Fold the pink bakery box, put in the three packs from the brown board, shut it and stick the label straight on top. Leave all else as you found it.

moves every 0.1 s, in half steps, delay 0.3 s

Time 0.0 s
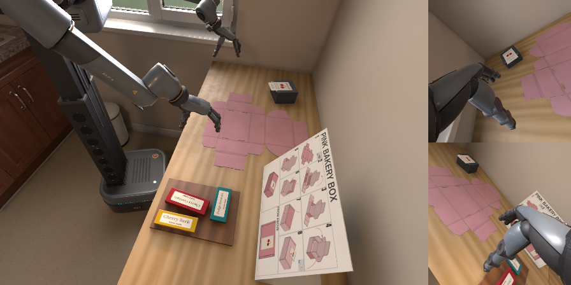C547 R492635394500600501599500515096t517487622i529606624m506607625r482607621e409526365 L522633521500600501401500485096t517513622i529394624m506393625r482393621e435576582

hold
B500500498
B500500493
B500500486
B500500479
R498500498 B500500472
B500500466
R498500498 L499498496 B500500460
B500500454
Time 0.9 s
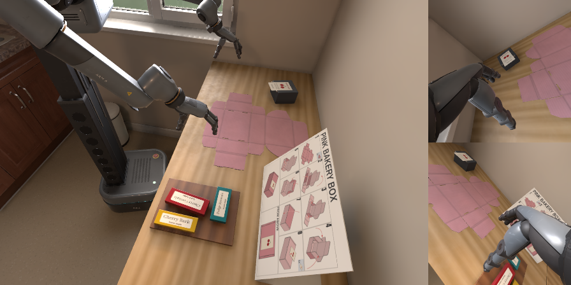C547 R488635389500600501599500510096t517487622i529606624m506607625r482607621e402526363 L523633514500600500401500489096t517513622i529394624m506393625r482393621e440576578

B500500449
L500500500 B500500444
R498500498 B500500439
B500500434
R498500500 L498500498 B500500430
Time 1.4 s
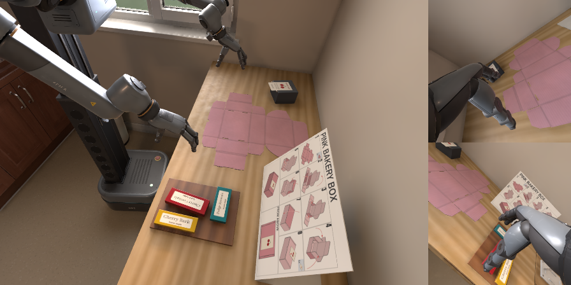C547 R469635370500600501600500493096t517487622i529606623m506607625r482607621e379525359 L526633487500600501400500506096t517513622i529394624m506393625r482393621e456576563

B500500427
B500500424
B500500421
B500500418
B500500416
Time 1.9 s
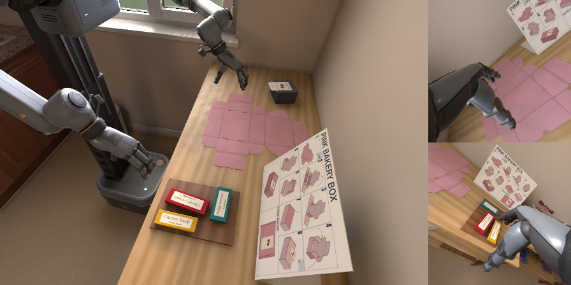C547 R436635348500600501595500468096t517487622i529606623m506607625r482607621e346525361 L521633447500600501405500532096t517513622i529394624m506393625r482393621e473576537

B500500415
B500500415
B500500415
R498498502 B500500415
B500500416
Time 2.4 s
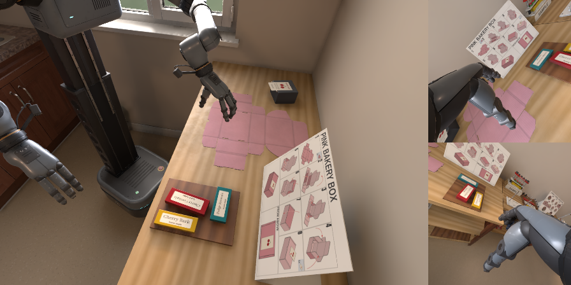C547 R390635334500600501580500440096t517487622i529606623m506607625r482607621e308525374 L502633402500600501420500559096t517513622i529394623m506393625r482393621e484576502

B500500418
B500500420
B500500423
B500500426
R502500500 B500500430
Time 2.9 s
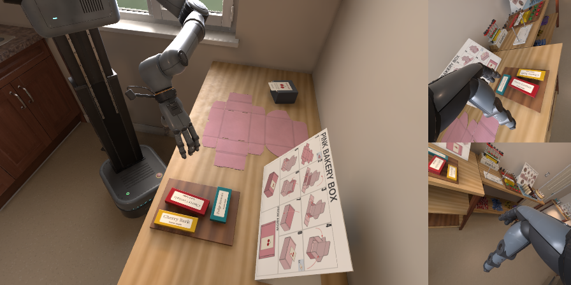C547 R342635335500600501557500418096t517487622i529606623m506607625r482607621e277524398 L469633364500600501442500582096t517513622i529394623m506393625r482393621e484576466

B500500435
B500500439
B500500444
B500500449
L502500500 B500500454
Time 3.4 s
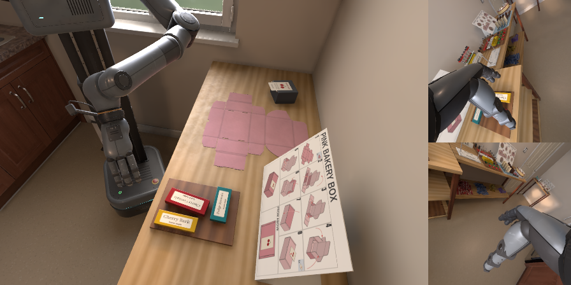C547 R303635347501600501533500406096t517487622i529606623m506607625r482607621e257525425 L433633342501600500466500594096t517513622i529394623m506393625r482393621e475576437

B500500461
R502498500 L504500501 B500500467
B500500473
R504500499 B500500479
B500500486
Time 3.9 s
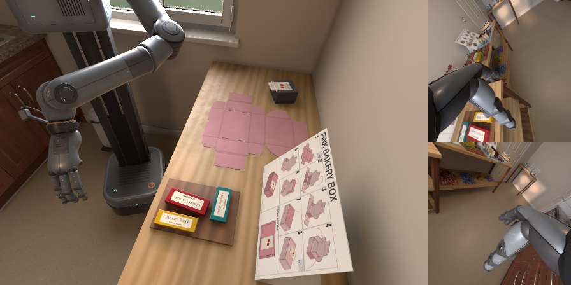C547 R279635361501600500516500401096t517487622i529606623m506607625r482607621e249525445 L407633333501600500483500599096t517513622i529394624m506393625r482393621e465576420

L504498501 B500500493
B503500498
L502500500 B511500500
B522500501
R502502492 B534500501
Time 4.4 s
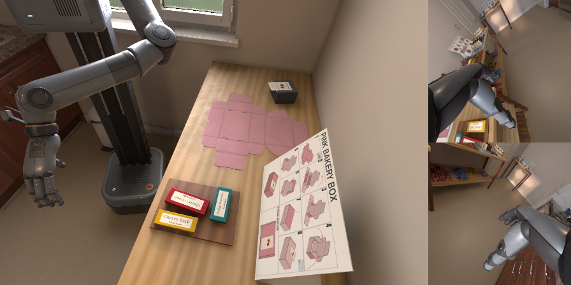C547 R273635366501600500511500401096t517487622i529606623m506607625r482607621e247526450 L398632331501600500489500599096t517513622i529394624m506393625r482393621e463576415

B544500500
B551500500
B557500500
B560500500
B561500500
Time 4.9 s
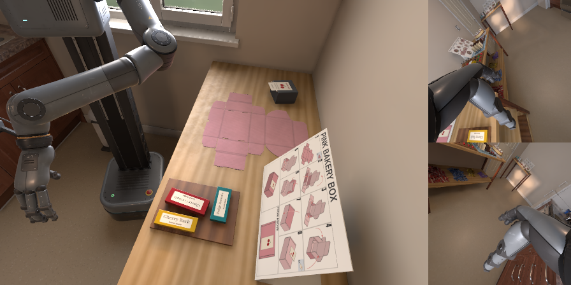C547 R275635350501600500511500401096t517487622i529606623m506607625r482607621e249526431 L400632315501600500489500599096t517513622i529394624m506393625r482393621e465576396

B559500500
B555500500
B548500500
B540500500
B529500500
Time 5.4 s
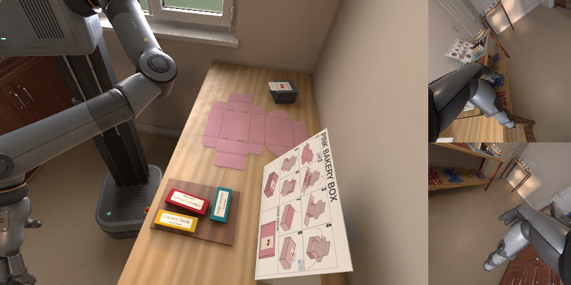C547 R278635317501600500511500401096t517487622i529606623m506607625r482607621e252526399 L404633282501600500489500599096t517513622i529394624m506393625r482393621e468576364

B518500500
B507500501
B501500504
B499500511
B500500519
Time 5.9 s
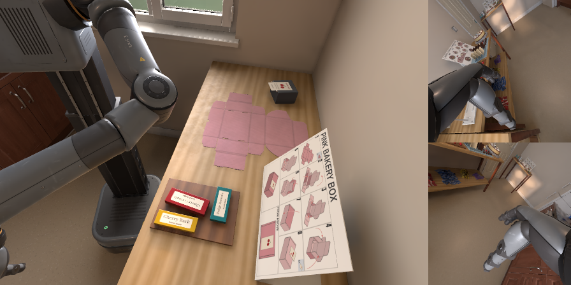C547 R280635300501600501511501401096t517487622i529606623m506607625r482607621e254526385 L406633265501600501489499599096t517513622i529394623m506393625r482393621e470576350

B500500527
L505504495 B500500534
R505500497 B500500540
B500500546
L501498504 B500500551
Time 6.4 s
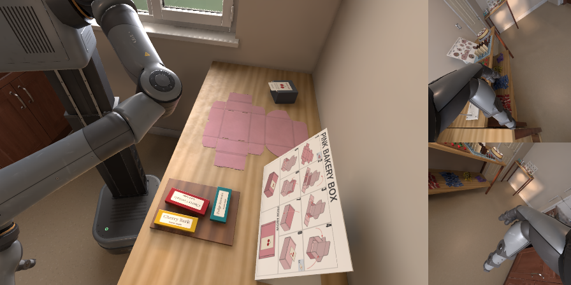C547 R287635295501600500517500401096t517487622i529606623m506607625r482607621e257526376 L415633268501600500483500598096t517513622i529394623m506393625r482393621e475576358

B500500557
R502500498 L502500500 B500500562
B500500567
L502500500 B500500572
B500500575
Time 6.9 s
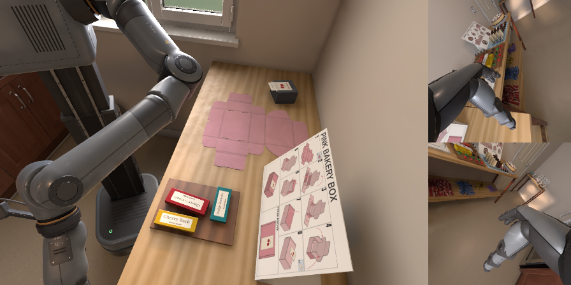C547 R313635281501600500535500406096t517487622i529606623m506607625r482607621e268526353 L443633279501600500464500593096t517513622i529394623m506393625r482393621e485576379

B500500578
B500500580
B500500583
B500500584
B500500585
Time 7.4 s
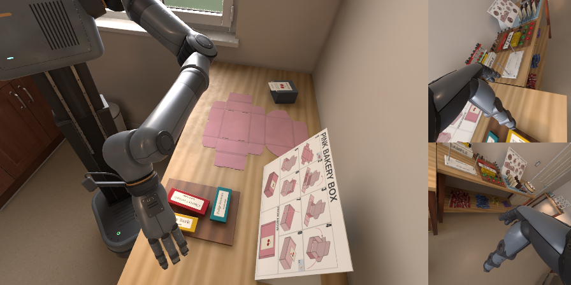C547 R355635268501600501560500420096t517487622i529606623m506607625r482607621e291527325 L480633303500600500440500580096t517513622i529394623m506393625r482393621e493576412

L502500502 B500500585
R502498502 B500500584
B500500582
B500500580
R498500500 L498498500 B500500577
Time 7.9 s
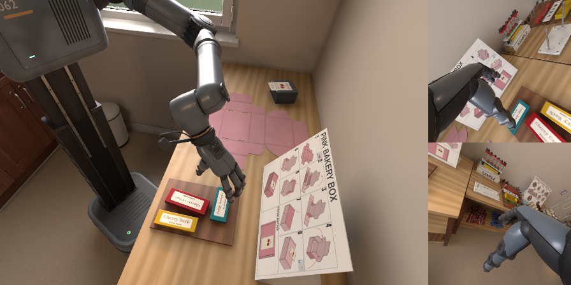C547 R403635269500600501582500443096t517487622i529606623m506607625r482607621e325527303 L512633341500600501418500557096t517513622i529394623m506393625r482393621e489576449

B500500574
B500500571
B500500567
B500500561
R498500500 B500500555
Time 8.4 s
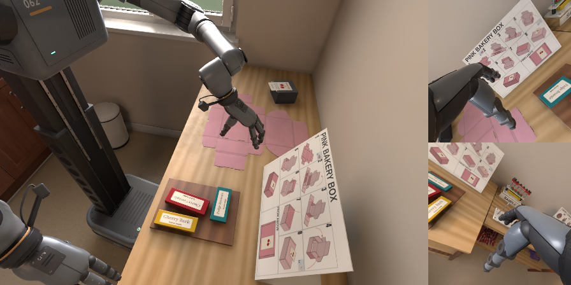C547 R446635284500600501595500469096t517487622i529606623m506607625r482607621e360527293 L529633384500600501405500531096t517513622i529394623m506393625r482393621e476576480

L498500498 B500500550
B500500544
B500500537
R498500500 B500500530
B500500523
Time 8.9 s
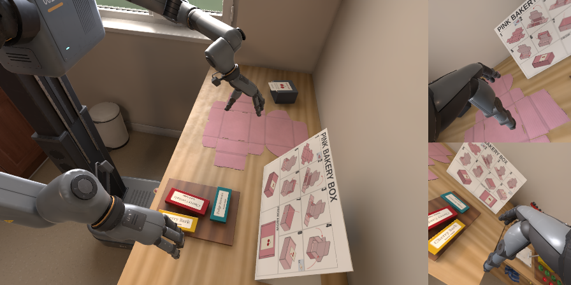C547 R474635302500600501600500490096t517487622i529606623m506607625r482607621e387526293 L533633418500600500400500509096t517513622i529394623m506393625r482393621e462576499

R498500498 L500498498 B500500517
R498500498 L499498496 B500500510
L499500496
hold
hold
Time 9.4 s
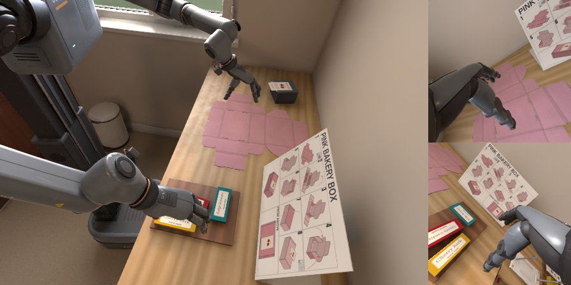C547 R484635312500600501600500500096t517487622i529606623m506607625r482607621e397526294 L532633433500600500400500500096t517513622i529394623m506393625r482393621e455576506

hold
hold
hold
R500506500e500506500 L500506500
R500516500e500516500 L500516500e500518500
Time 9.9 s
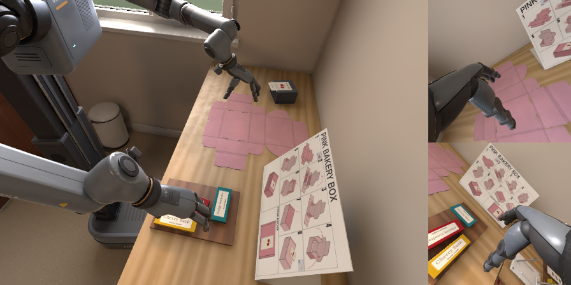C547 R484635312500600501600500500096t517487622i529606623m506607625r482607621e397526294 L532633433500600501400500499096t517513622i529394623m506393625r482393621e455576505

R500530500e500530500 L500530500e500530500
R500542500e496548497 L500542500e500540500
R502552500e489564494 L500552500e498544500
R502552500e491562494 L500550500e498544500
R500544500e498548498 L500544500e500542500
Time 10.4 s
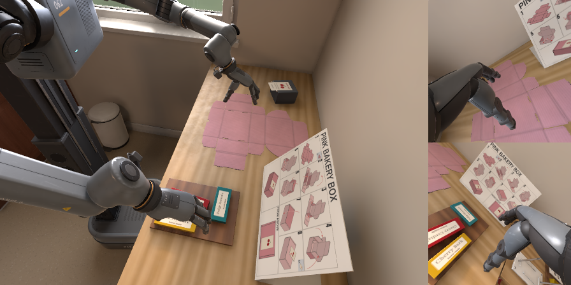C547 R484641311500600501600500500096t517487622i529606623m506607625r482607621e397533294 L532639433500600501400500500096t517513622i529394623m506393625r482393621e455582505

R498540500e500538500 L500540500e500540500
R500538502e500542500 L500538502e500540502
R502538502e500540500 L500538502e500540502
R500542500e500542500 L500540502e500540502
R502540500e500542500 L500542500e500542500
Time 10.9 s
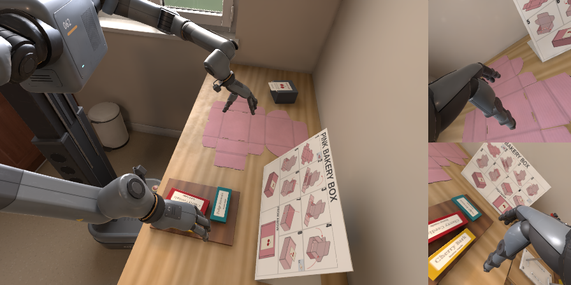C547 R484654312500600501600500500096t517487622i529606623m506607625r482607621e396547293 L532652433500600501400500500096t517513622i529394623m506393625r482393621e455593505

R500540500e500540500 L500540500e500542500
R498540498e502536500 L500540498e500540500
R498536500e504530503 L500536500e500538500
R500524500e512512509 L500524500e502534502
R500512500e511502506 L500510500e502520502
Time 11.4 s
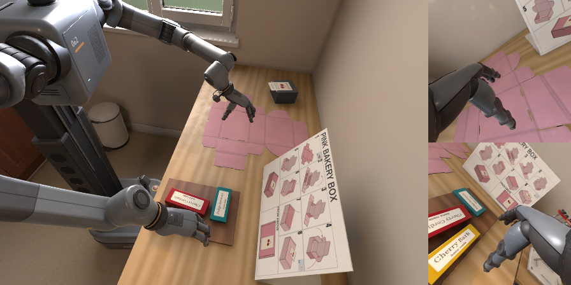C547 R484665312500600501600500500096t517487622i529606623m506607625r482607621e396558293 L532663433500600501400500500096t517513622i529394623m506393625r482393621e455605505

L500502500
hold
hold
hold
hold
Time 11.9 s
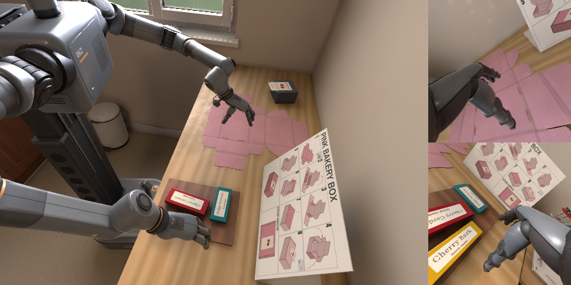C547 R484668312500600501600500500096t517487622i529606623m506607625r482607621e398559294 L532666433500600501400500499096t517513622i529394623m506393625r482393621e455609505

L498502500
L495504495495500503500
L492506488489498506500
L488508481484496509500e498502500
L483510474477494512500e498502502
L478510467472492515500e498504502
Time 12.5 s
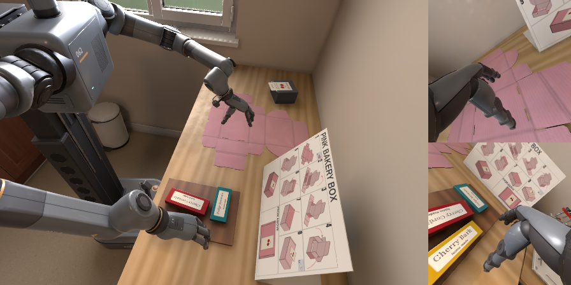C547 R484669312500600501600500500096t517487622i529606623m506607625r482607621e397559294 L532667432498600498400498499096t517513622i529394623m506393625r482393621e455610505

L476508460466488517500e496508501
L475504456461486522500e494510501
L475500452454482525500e492512500
L480492449449478528500e492514500
L482486447446474532500e492512500
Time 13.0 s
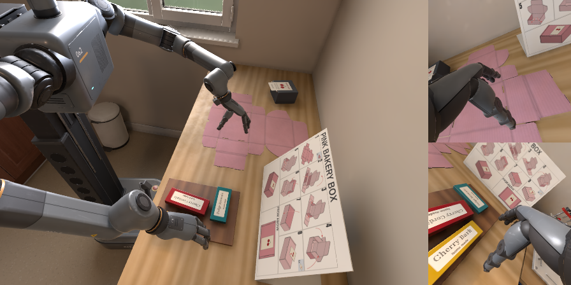C547 R484669312500600501600500500096t517487622i529606623m506607625r482607621e397559294 L526669422486595472402484493096t517513622i529394623m506393625r482393621e454611505

L490478451442468535500e490516500
L501468457437462538500e487518501
L515462466436456540500e487516501
L531458480434452543500e486518499
L544456493433446545500e486520499
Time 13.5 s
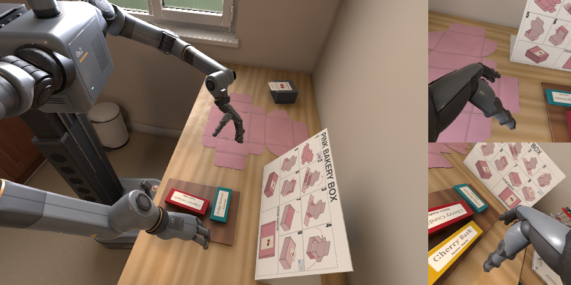C547 R484669311500600501600500500096t517487622i529606623m506607625r482607621e398559295 L521664406476563426414451486096t517513622i529394623m506393625r482393621e452615505

L561462513432440549500e484520501
L574472536432436551500e484520499
L584484558433432555500e484520501
L588502580433430555500e484520499
L589524600435426558500e482520498
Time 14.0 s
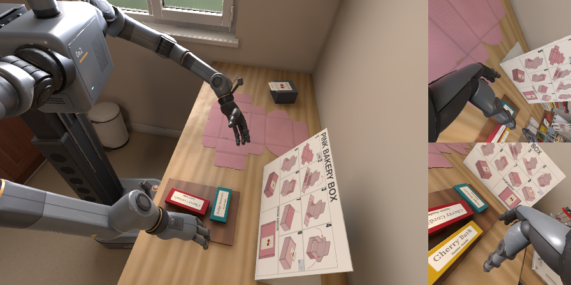C547 R484669311500600501600500500096t517487622i529606623m506607625r482607621e397560294 L534651403509500400451413495096t517513622i529394623m506393625r482393621e448620505

L584540618437422558500e482520498
L586496614426416550500e486522491
L590428607410408538500
L577402610397406534500
L553420619395410535500
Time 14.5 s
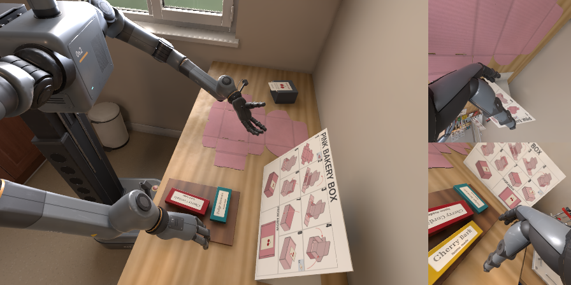C547 R484669312500600501600500500096t517487622i529606623m506607625r482607621e397560294 L560653430577472443492407536096t517513622i529394623m506393625r482393621e444625504

L525454624394414537500
L502480619397420536500
L484506613400426536500
L474526607406428538500
R500500502 L461540598412432539500e495510483
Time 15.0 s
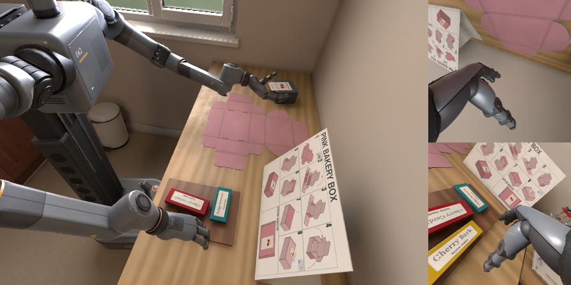C547 R484669311500600501600500500096t517487622i529606623m506607625r482607621e397559294 L576636465591500542461465585096t517513622i529394623m506393625r482393621e442630498

R500500500 L454550582420438538500e497504493
L453552576428444540500e504496501
L453550568435452539500e507492506
L454544552441460537500e509490508
L456534534448466534500e509492508
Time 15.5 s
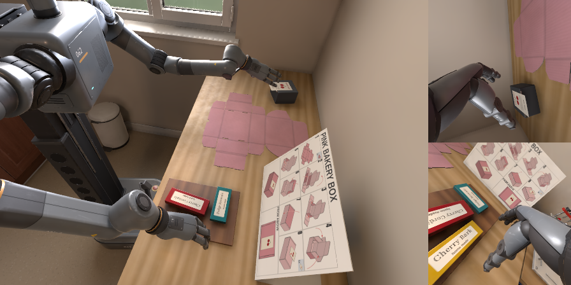C547 R484669311500600501600500500096t517487622i529606623m506607625r482607621e397560294 L565649492542572555418505556096t517513622i529394623m506393625r482393621e441632494

L461524520455472529500e507492506
L467516511464478525500e505494505
L472510506471484521500e505494505
L479506504476488515500e503496505
L485502501484494509500
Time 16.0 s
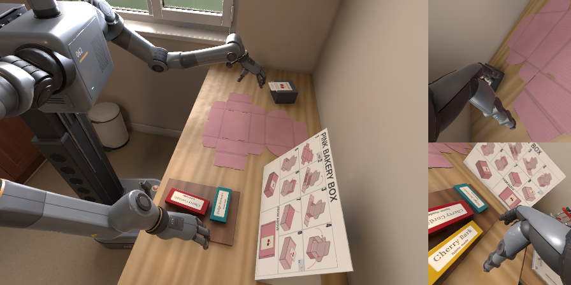C547 R484669312500600501600500500096t517487622i529606623m506607625r482607621e397559294 L552661501501598518403496525096t517513622i529394623m506393625r482393621e442630496

L494500501493496505500
L498500500
hold
hold
hold
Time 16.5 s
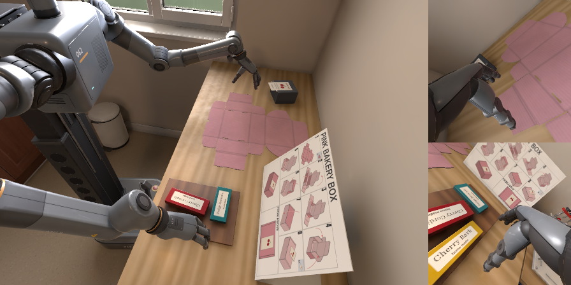C547 R484669312500600501600500500096t517487622i529606623m506607625r482607621e398559295 L547662501490599502402490518096t517513622i529394623m506393625r482393621e443630497

R512498521500502500500
R524498544500504500500
R529502565499504504500
R539502586499504504500 L500500502
R547500600499504504500 L500500502
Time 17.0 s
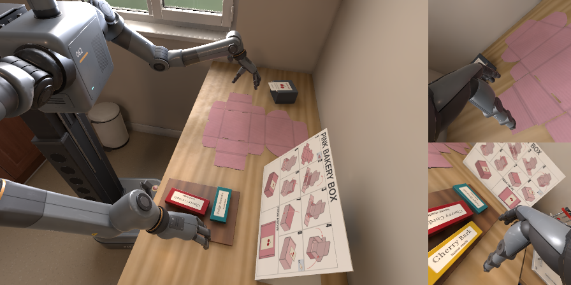C547 R486668314500600501600500499096t517487622i529606623m506607625r482607621e396564293 L547662501490599502402490518096t517513622i529394623m506393625r482393621e443630497

R549500600499506504500
R549498600500506502500
R549498600500506502500
R549498598500506502500
R547498598500506502500e576570547 L500500498
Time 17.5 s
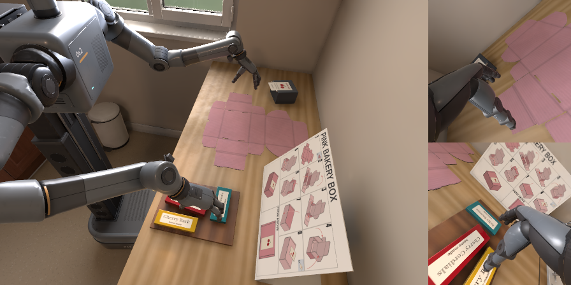C547 R498669339496600501600504494096t517487622i529606623m506607625r482607621e404593293 L547662501490599502402490518096t517513622i529394623m506393625r482393621e443630497

R547498598502506502500
R549498598502506502500
R547500596499506504500
R547498598500506502500
R549498600500504502500
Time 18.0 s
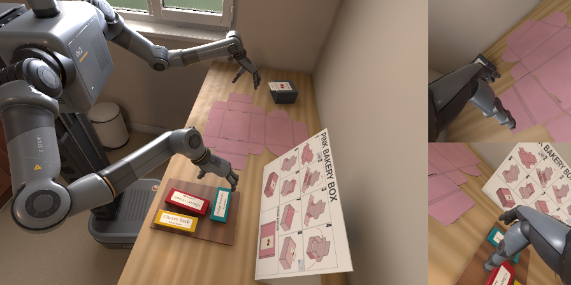C547 R511668366494600502599507489096t517487622i529606623m506607625r482607621e425613307 L547662501490599502402490518096t517513622i529394623m506393625r482393621e443630497

R549500598500504502500e573516583
R543498589502506502500e564506577
R534498572
R523498548500502500500
R508500518500502500500
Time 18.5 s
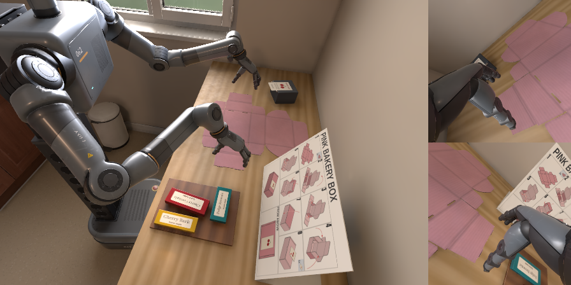C547 R524668392490600501598510484096t517487622i529606623m506607625r482607621e445619329 L547662501490599502402490518096t517513622i529394623m506393625r482393621e443630497

R502500502
hold
hold
R509528498 L504522501
R515556497 L508546500
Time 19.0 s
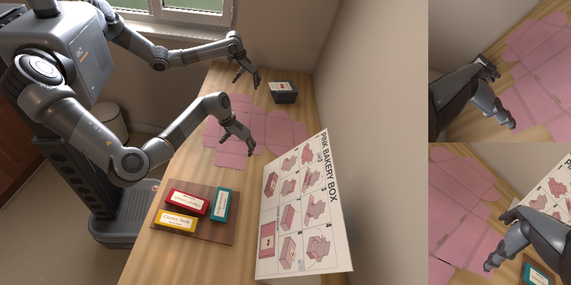C547 R528668401489599502598511481096t517487622i529606623m506607625r482607621e449620336 L547662501490599502402490518096t517513622i529394623m506393625r482393621e443630497

R511566498 L511568498
R507560497 L511578498500502500500
R500536498 L504568499
R500510500 L500550500
L498526500
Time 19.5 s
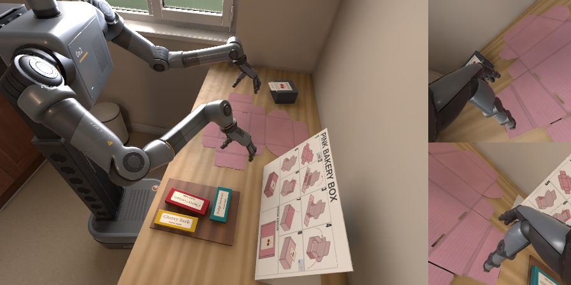C547 R531679400489599502598511482096t517487622i529606623m506607625r482607621e448623339 L549673501489599502402489518096t517513622i529394623m506393625r482393621e443630495

L498508500
hold
hold
hold
R498504500 L500502500
